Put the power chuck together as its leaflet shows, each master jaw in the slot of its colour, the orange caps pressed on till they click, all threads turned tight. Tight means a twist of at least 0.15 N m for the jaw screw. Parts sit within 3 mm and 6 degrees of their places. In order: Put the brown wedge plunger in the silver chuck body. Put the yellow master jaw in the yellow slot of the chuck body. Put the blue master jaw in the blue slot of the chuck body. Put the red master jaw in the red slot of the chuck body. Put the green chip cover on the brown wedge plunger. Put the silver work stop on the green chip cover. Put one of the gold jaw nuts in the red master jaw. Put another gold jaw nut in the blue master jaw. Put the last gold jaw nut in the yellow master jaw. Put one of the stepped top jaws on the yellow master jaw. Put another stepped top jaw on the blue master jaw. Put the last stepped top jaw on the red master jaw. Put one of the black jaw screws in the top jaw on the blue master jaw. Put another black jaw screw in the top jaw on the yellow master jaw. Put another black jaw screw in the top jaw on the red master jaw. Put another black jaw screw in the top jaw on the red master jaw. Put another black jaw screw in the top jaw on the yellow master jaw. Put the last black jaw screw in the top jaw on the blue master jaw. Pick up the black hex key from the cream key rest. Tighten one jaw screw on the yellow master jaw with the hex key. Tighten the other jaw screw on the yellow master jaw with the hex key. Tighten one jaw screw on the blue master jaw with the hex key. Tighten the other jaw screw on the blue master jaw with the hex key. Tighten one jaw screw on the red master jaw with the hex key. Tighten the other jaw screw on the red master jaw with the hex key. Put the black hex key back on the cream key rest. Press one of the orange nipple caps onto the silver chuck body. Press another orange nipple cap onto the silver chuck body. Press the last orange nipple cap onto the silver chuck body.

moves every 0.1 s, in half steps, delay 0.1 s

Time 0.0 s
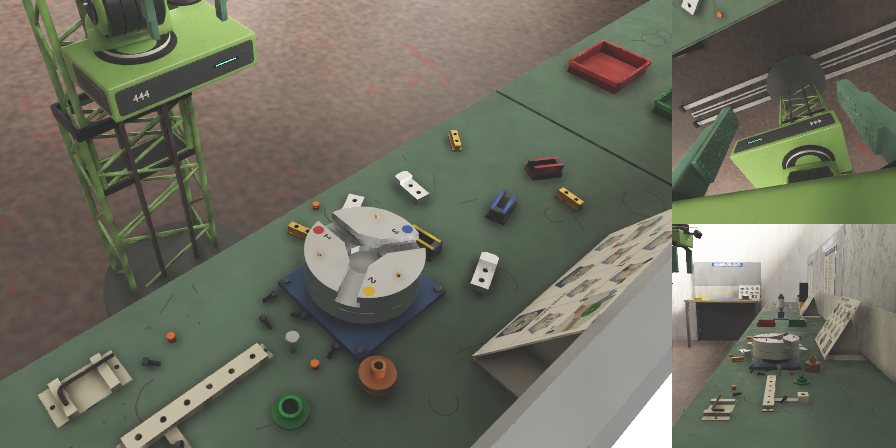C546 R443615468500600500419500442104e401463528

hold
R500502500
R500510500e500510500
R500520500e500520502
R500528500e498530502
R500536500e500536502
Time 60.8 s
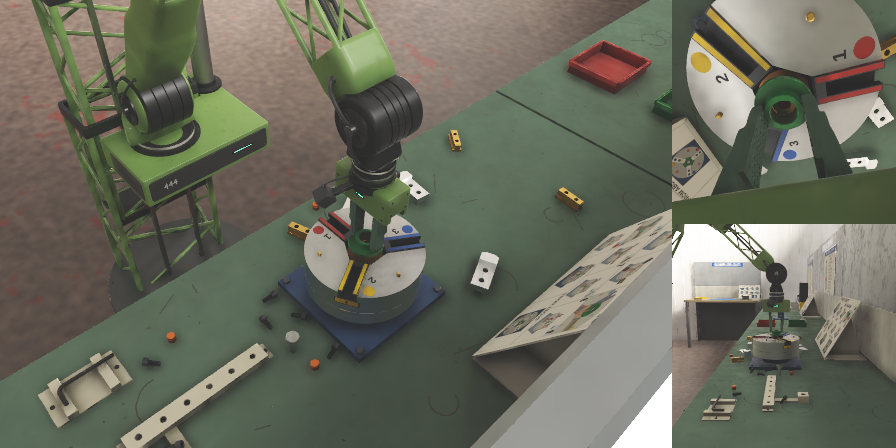C546 R515679413499600500432500574035e453545480

R500510500
R500510500
R500508500
R500508500
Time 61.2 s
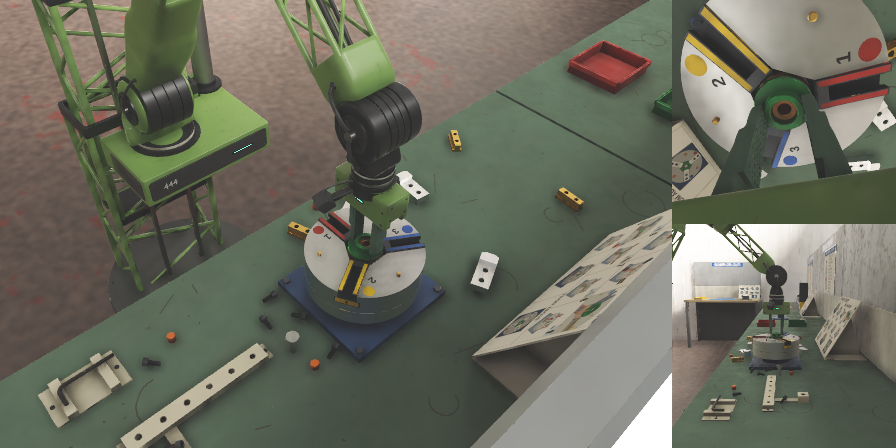C546 R515681413499600500432499574035e454545479

R500510500
R500508500
hold
R500500500
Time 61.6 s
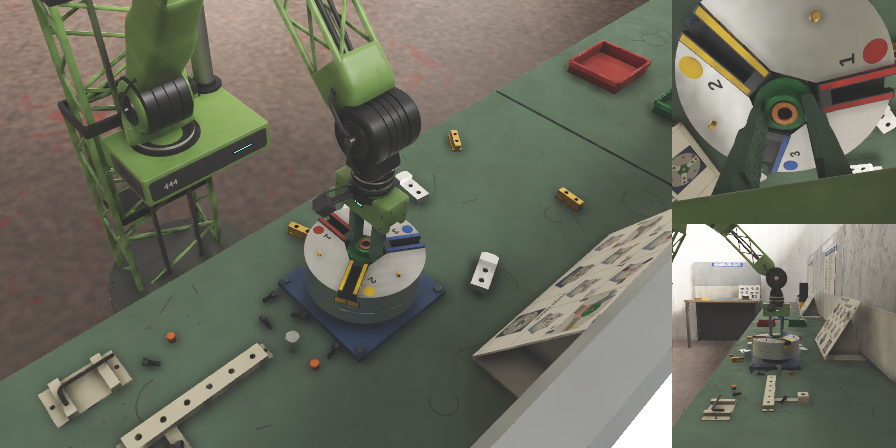C546 R515683413499600500432499574035e455546478

hold
hold
R500500500500500498510
R500500500500500498504
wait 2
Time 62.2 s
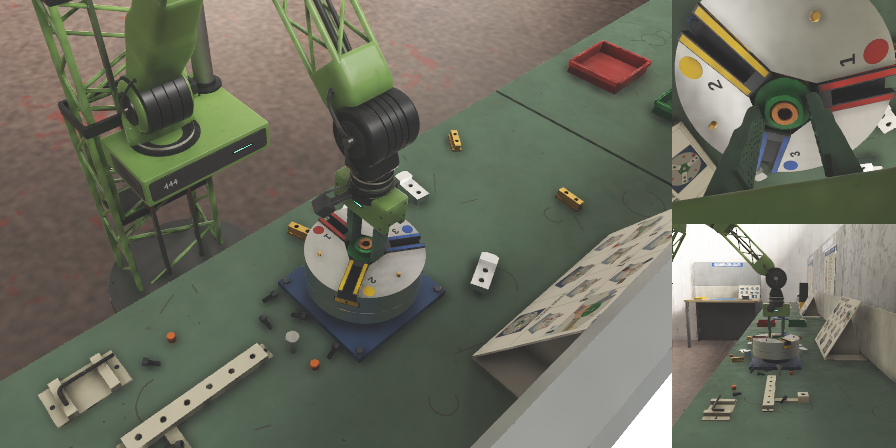C546 R515683413500600500432500574044e455546478

hold
hold
R498484498500498502500
R491468491500494502500
R470470467500484500500
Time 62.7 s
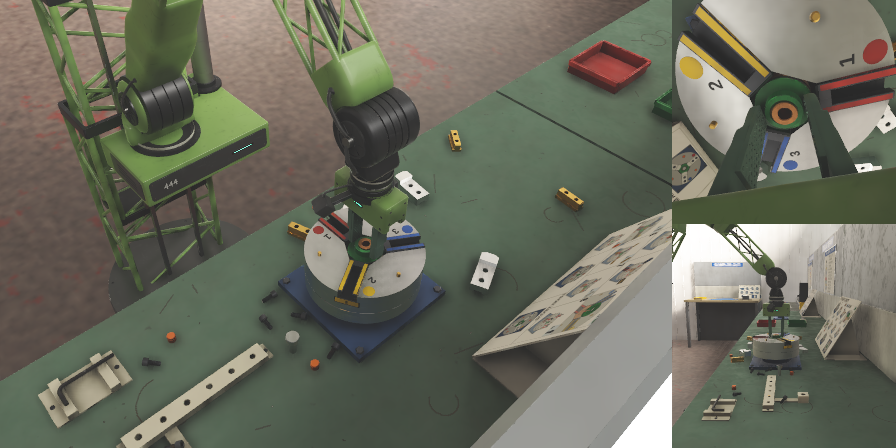C546 R515682412500600500432500573039e454546478

R448484442500474500497
R432494422500466500500
R427500419500462500500
R426524421500462500500
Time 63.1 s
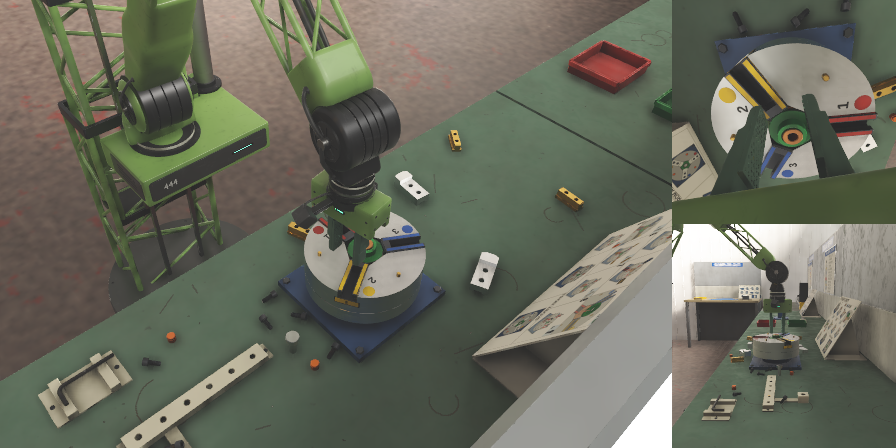C546 R505677402500600500420500560036e449545475

R434550428500464500500
R446568440498470500500
R456574451498478500500
R471560465500484500500
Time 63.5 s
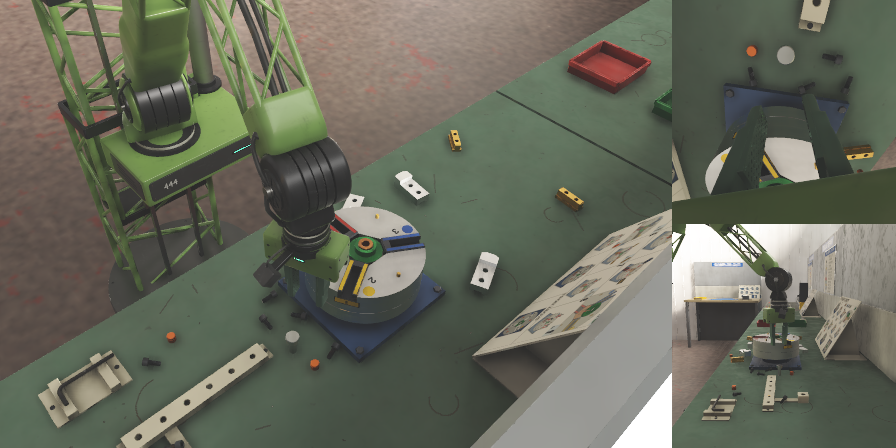C546 R491686386500600500407500537036e445550463

R481540477500490500500
R491518491
R496506497
hold
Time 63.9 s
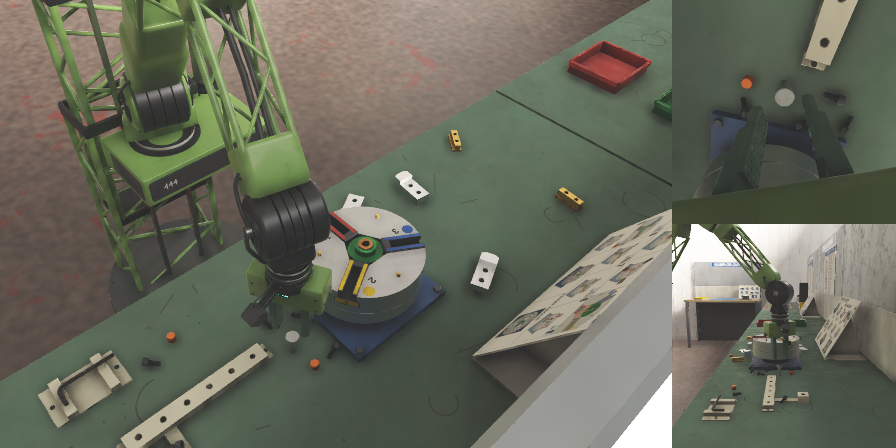C546 R487696381501600501405500530036e445554455

hold
R500514502
R500528502500500502500
R500534500
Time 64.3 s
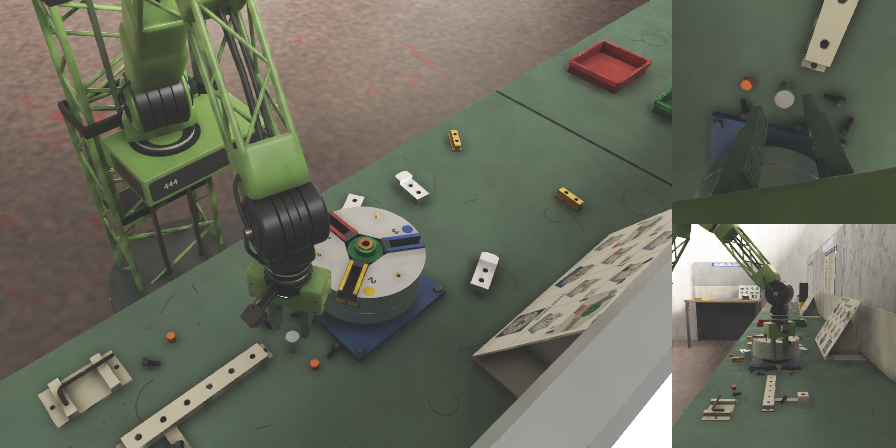C546 R487697381500600500405500530036e446554454

R500530500
R500524500
R500520500
R500510500
